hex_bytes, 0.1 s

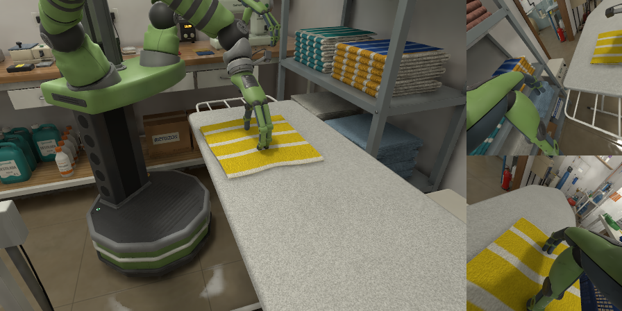R 45 334 673, 1 100 -1, 30 -1 -95, 100, tips 15 -17 143, 23 99 144, 6 98 144. L 76 183 1130, 0 100 0, -87 0 48, 118, tips 15 27 141, 23 -110 144, 6 -110 144. Camera 1236, -2 51 86, 100 3 0

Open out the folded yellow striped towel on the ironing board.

7E177580480880181C23F800800800800800800800800800800800800800800800000800800800800800800800800800
